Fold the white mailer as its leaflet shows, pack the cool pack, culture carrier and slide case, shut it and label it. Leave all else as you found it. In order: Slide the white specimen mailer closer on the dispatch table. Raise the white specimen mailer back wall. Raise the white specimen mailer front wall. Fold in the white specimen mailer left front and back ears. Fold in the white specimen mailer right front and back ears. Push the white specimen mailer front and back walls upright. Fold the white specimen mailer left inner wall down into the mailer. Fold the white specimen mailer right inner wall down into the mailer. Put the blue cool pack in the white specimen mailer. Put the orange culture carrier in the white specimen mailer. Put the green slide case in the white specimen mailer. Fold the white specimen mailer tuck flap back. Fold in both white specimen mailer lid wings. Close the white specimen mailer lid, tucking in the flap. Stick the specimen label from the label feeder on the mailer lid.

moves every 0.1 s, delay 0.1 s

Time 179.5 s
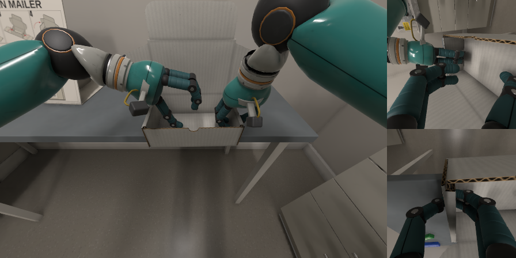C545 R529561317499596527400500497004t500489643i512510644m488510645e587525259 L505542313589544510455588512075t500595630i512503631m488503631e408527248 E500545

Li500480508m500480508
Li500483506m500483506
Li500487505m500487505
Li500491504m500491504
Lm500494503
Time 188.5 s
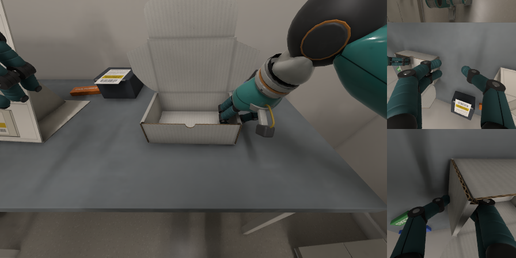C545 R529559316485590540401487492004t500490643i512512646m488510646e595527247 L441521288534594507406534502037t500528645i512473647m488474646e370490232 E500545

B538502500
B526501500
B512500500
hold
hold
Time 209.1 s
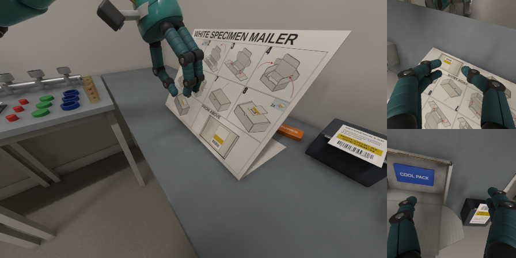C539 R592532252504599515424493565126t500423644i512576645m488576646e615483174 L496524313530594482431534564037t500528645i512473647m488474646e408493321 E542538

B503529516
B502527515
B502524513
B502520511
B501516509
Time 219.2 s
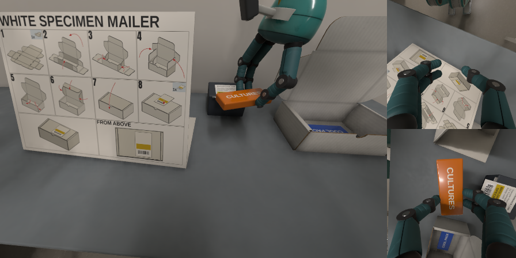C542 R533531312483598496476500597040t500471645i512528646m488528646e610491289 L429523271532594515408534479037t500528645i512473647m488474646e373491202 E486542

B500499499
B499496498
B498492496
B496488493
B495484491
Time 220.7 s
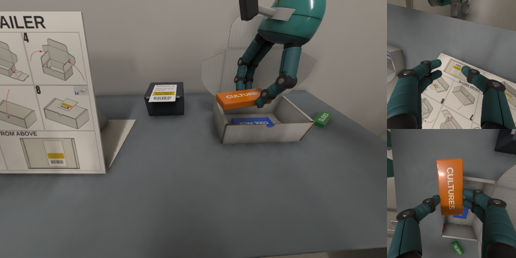C542 R533531312483598495476500597040t500471645i512528646m488528646e610491289 L429523271532594515408534479037t500528645i512473647m488474646e373491202 E486542

B489463478
B489463478
B489464479
B489465480
B490467481
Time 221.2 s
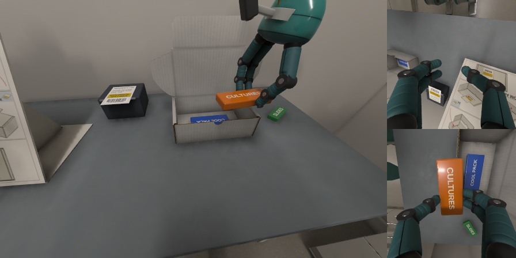C542 R533531312483598495476500597040t500471645i512528646m488528646e607491289 L429523271532594515408534479037t500528645i512473647m488474646e370491201 E486542

B491469482
B492471483
B492473484
B493477486
B494480489
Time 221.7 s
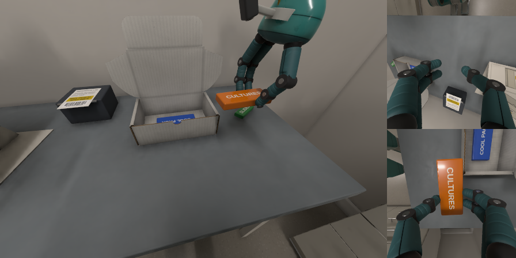C542 R533531312483598495476500597040t500471645i512528646m488528646e608491289 L429523271532594515408534479037t500528645i512473647m488474646e371491202 E486542

B495484491
B496487493
B498491495
B499495497
hold
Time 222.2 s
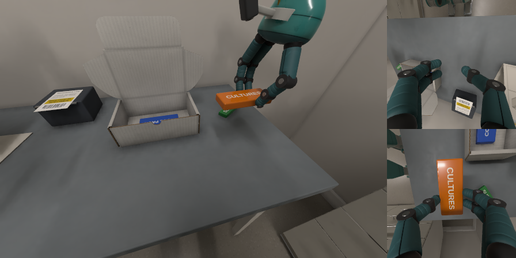C542 R533531312483598495476500597040t500471645i512528646m488528646e610491289 L429522271532594515408534479037t500528645i512473647m488474646e372491202 E486542

hold
hold
hold
hold
R477503506
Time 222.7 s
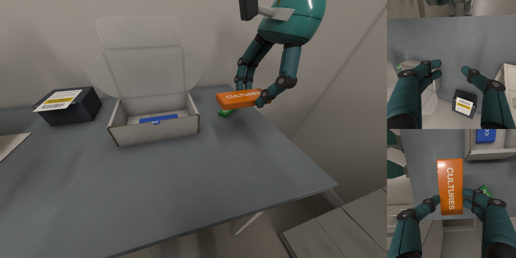C542 R533531312483598495476500597040t500471645i512528646m488528646e610491289 L429523271532594515408534479037t500528645i512473647m488474646e373491202 E486542

R453506513
R444507516
R446506517
R448506517
R448507516
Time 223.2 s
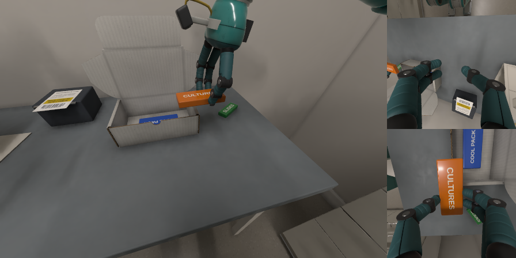C542 R508534320483598495476501597040t500471645i512528646m488528646e589495298 L429523271532594515408534479037t500528645i512473647m488474646e373491202 E486542

R447508515
R448510514
R459515512
R471518509
R486512506
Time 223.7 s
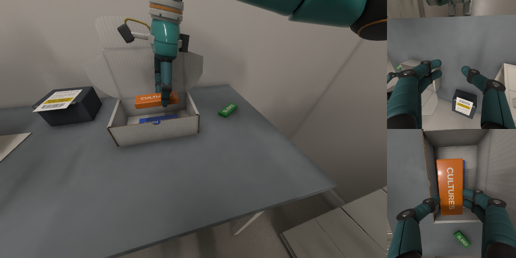C542 R483541327484599495476501597040t500471645i512528646m488528646e562495302 L429523271532594515408534479037t500528645i512473647m488474646e373491202 E486542

hold
hold
hold
R499513501
R499526502
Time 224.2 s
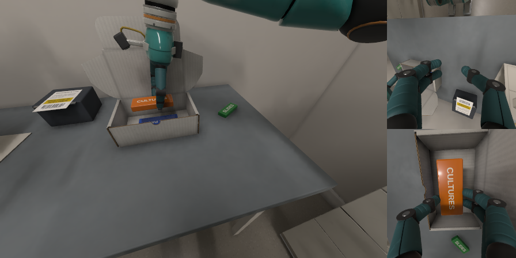C542 R480543328483598496476500597040t500471645i512528646m488528646e558495302 L429523271532594515408534479037t500528645i512473647m488474646e373491202 E486542

R499531501
R499526501
R500520501
R500513500
R500506500
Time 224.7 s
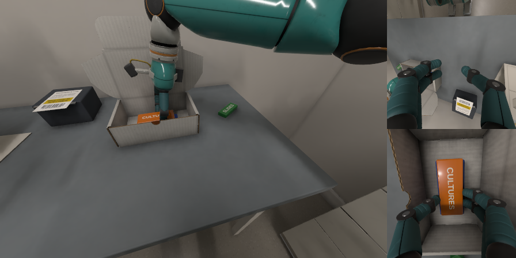C542 R480558329483599495476500597040t500471645i512528646m488528646e557501299 L429523271532594515408534479037t500528645i512473647m488474646e373491202 E486542

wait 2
Rt500507498i500495499m500495499
R500500500t500501500i500500501m500499500
Rt500498500i500502500m500501500
Rt500498500i500503500m500503500
Rt500497500i500504500m500504500
Rt500497500i500503500m500504500
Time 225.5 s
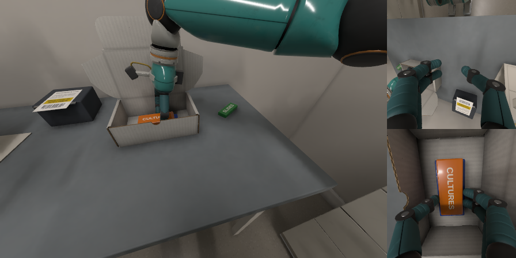C542 R480558329483599496476500597045t500468645i512530647m488530646e557502299 L429523271532594515408534479037t500528645i512473647m488474646e373491202 E486542

hold
R500499500i500502500
hold
Rm500501501
R500492500
R500479499
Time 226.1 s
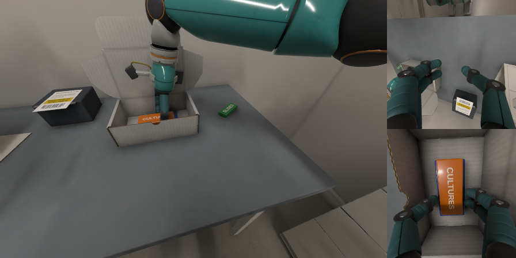C542 R480558329483599496476500597051t500466645i512534647m488533646e557502299 L429523271532594515408534479037t500528645i512473647m488474646e373491202 E486542

R504466498
R510457497500499500500
R524462499501495499500e522482509
R542476504501490498500
R553489509501486497500
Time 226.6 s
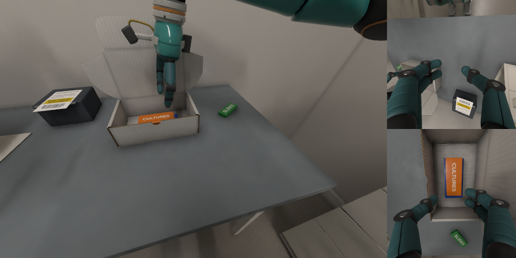C542 R488539328484599496470499596051t500466645i512534647m488534647e563495302 L429523271532594515408534479037t500528645i512473647m488474646e373491202 E486542

R556497513501482497500
R556499517502479497500
R555500519502479496500
R552502524502480496500
R548507531502480496500
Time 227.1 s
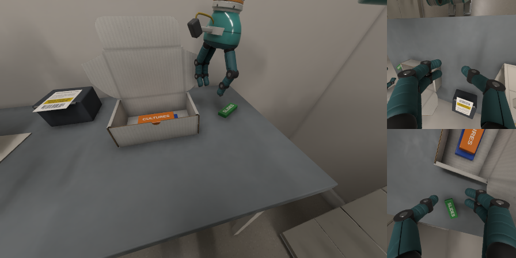C542 R518537337492600495439499579051t500466645i512534647m488534647e585490302 L429523271532594515408534479037t500528645i512473647m488474646e373491202 E486542

R538513531502483497500
R526521523502488498500
R514530513501493499500
R505536505
R500530501
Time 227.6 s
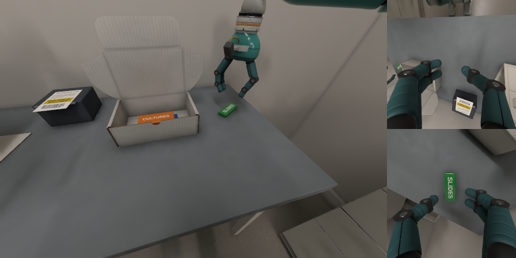C542 R534549349496600495422500563051t500466645i512534647m488534647e590489300 L429523271532594515408534479037t500528645i512473647m488474646e373491202 E486542

R499515500
hold
hold
hold
hold
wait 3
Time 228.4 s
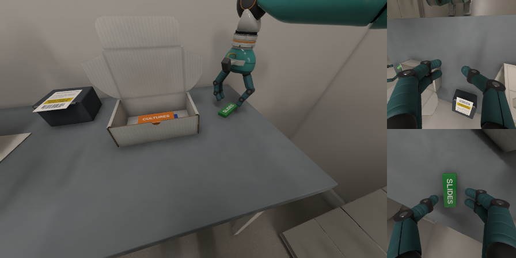C542 R534555349496600496422500563051t500466645i512534647m488534647e589493299 L429523271532594515408534479037t500528645i512473647m488474646e373491202 E486542

R501509498500502500500
R503519497500504500500
R502521498
R501517500
R500510500
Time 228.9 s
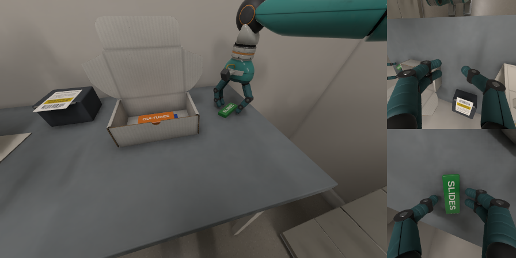C542 R535562348496600496424500566051t500466645i512534647m488534647e589496298 L429523271532594515408534479037t500528645i512473647m488474646e373491202 E486542

hold
Rm500501500
hold
Rt500504500i500496500m500496500
R500501499t500512500i500488500m500488500
R500500499i500488500e501496502
Rt500512500i500488500m500488500
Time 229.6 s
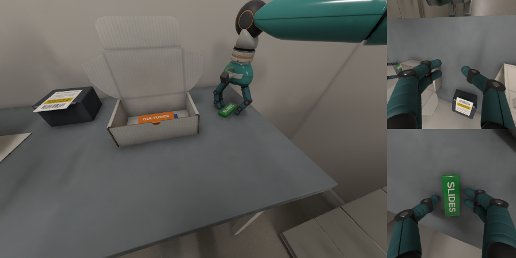C542 R535563348496600496424500566048t500467645i512532647m488532646e589497298 L429523271532594515408534479037t500528645i512473647m488474646e373491202 E486542

Rt500503499i500497499m500498499
R501500500t500507498i500494498m500495499
Rt500512495i500491496m500492497
Rt500512496i500491497m500491498
Rt500512496i500490497m500491497
